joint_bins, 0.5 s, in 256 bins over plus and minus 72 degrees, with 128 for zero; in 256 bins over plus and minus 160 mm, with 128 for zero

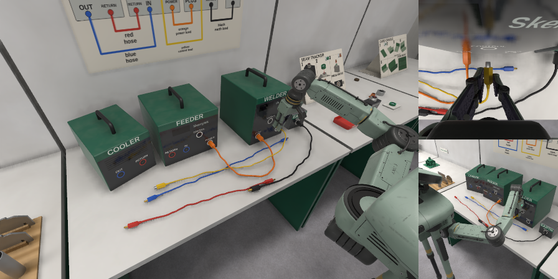R joints 76 99 -71 98 97 -95 24, 720 -222 984, 22 0 -97, 1 -100 0, 18. Torso joints 621. Base. Camera 176 449 1552, 68 -37 -63, -48 -88 0

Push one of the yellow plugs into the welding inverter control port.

126 128 128 125 127 128 127 0 128 128 128 128
